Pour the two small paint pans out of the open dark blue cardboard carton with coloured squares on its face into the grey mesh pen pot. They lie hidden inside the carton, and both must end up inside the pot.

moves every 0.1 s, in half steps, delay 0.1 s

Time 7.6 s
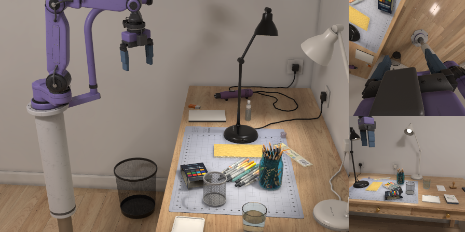C525 R461635655500600500422500437094e394576659

hold
R508508498498502499500
R523518493496504500500
R543536484493508500500
R563556477489512498500
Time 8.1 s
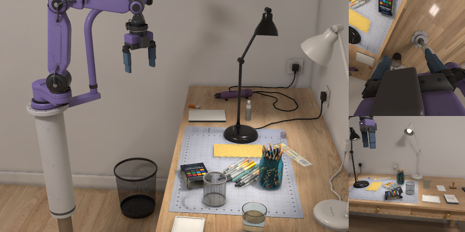C525 R466640653500600497420498440094e399577659

R575570473488514497500
R576574471488514497500
R575574473486514496500
R572576473485514498500
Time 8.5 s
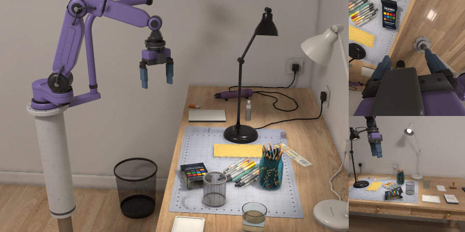C525 R481654648500599489415494448094e413580659

R569580474485514498500
R567584475486516496500
R566586477486514496500
R561588476486514496500
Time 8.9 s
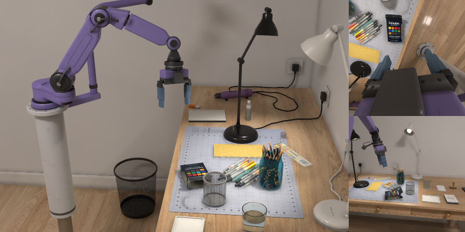C525 R497674642499597477409490460094e436592659

R555592479488514497500
R551596482488514497500
R544598482488512497500
R537600485488512497500
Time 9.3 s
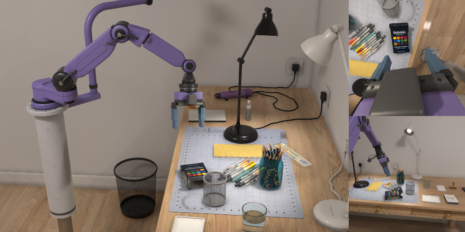C525 R507693638498595469405488470094e448604660

R531602488489510496500
R521602492490508497500
R513586494494506499500
R507562497
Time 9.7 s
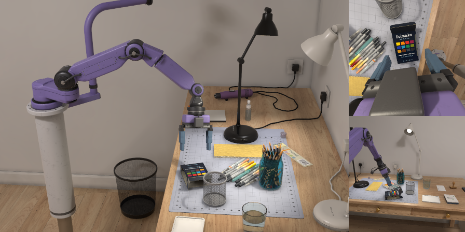C525 R513715636497592462403487478094e459621661

R503534499498502499500
R502512501
hold
hold
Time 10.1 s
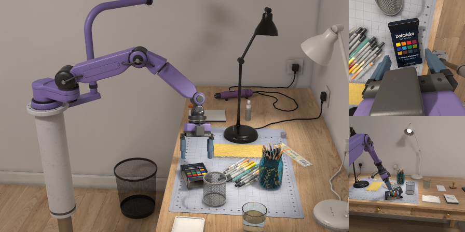C525 R514721635497592461403488479094e462628662

hold
R499512502
R501526503
R500534500
R498536499
R492532498500502500500
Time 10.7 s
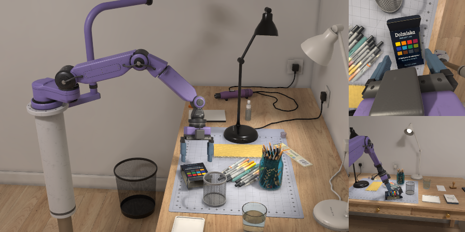C525 R514726636497592461403488479094e463631662

R489526498
R488522497
R489520498501500498500
R494520499503500490500
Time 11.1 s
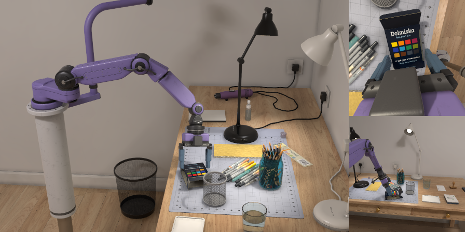C525 R512732635496592461403487480094e464635661

R496518500503500483500
R498512499502500485500
R500508500502500489500
R500504500501500494500
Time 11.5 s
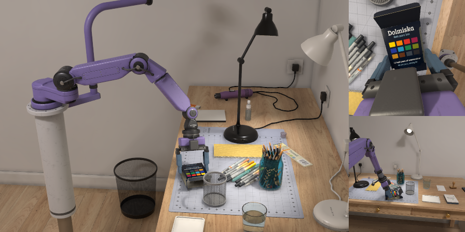C525 R511736635506593463402498480094e462633659

hold
hold
R500500500500500500497
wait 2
R500500500500500500496
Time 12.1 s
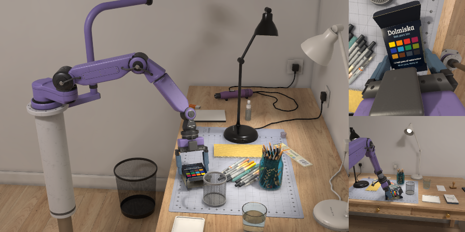C525 R511737635508593463402500480094e462633659

hold
hold
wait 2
R498482499
R499462495500496500500
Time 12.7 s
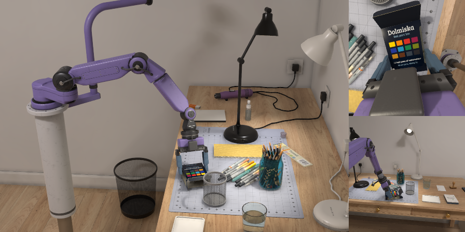C525 R511737635508593463402500480092e462633659

R499442486500486500500
R498430476499476502500
R498438473500470504500
R497454475497466510500
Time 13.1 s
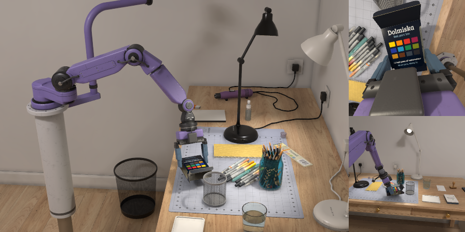C525 R510725632511593464405500470092e458623657

R496464472493466515500
R495468474490468517500
R493470473489470519500
R494472471486472520500
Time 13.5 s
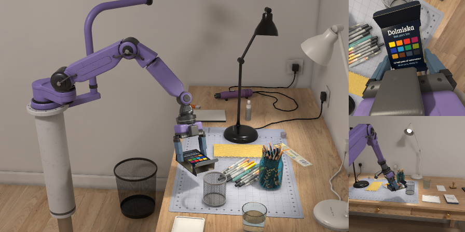C525 R509716626511592463416489447092e455617654

R495474469484472518500
R494476471484472518500
R495476469482472517500
R496476467481472516500
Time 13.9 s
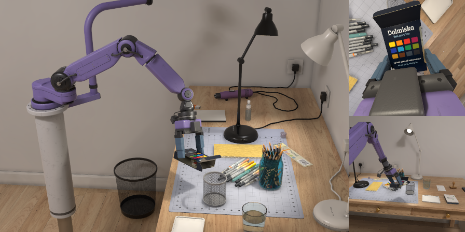C525 R508710620507589455432471432092e454615653

R495478466480472514500
R496480467480472514500
R498480468480472514500
R496480467478472513500
